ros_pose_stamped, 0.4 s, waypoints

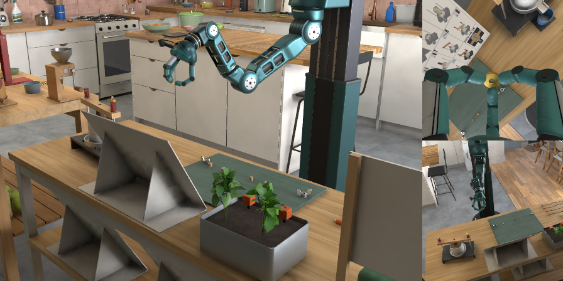R 703 -55 304, 47 -4 -88, -85 -30 -44, 22, tips 0 -20 136, 16 9 135, -16 9 135. Base. Camera 1624 1405 713, -57 -75 -34, -80 60 0
pose: {position: {x: 0.7028, y: -0.0553, z: 0.3037}, orientation: {x: -0.779, y: 0.578, z: -0.209, w: 0.127}}
gripper: {position: 0.0218}
thumb: {thumb_x: 0.0000, thumb_y: -0.0199, thumb_z: 0.1356}
index: {index_x: 0.0163, index_y: 0.0094, index_z: 0.1352}
middle: {middle_x: -0.0163, middle_y: 0.0094, middle_z: 0.1352}
base: {forward: 0.0000, left: 0.0000, turn_left: 0.000}

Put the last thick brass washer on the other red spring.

pose: {position: {x: 0.7029, y: -0.0543, z: 0.3038}, orientation: {x: -0.779, y: 0.578, z: -0.210, w: 0.127}}
gripper: {position: 0.0069}
thumb: {thumb_x: 0.0000, thumb_y: -0.0173, thumb_z: 0.1335}
index: {index_x: 0.0123, index_y: 0.0044, index_z: 0.1322}
middle: {middle_x: -0.0123, middle_y: 0.0044, middle_z: 0.1322}
base: {forward: -0.0552, left: 0.0057, turn_left: -0.213}
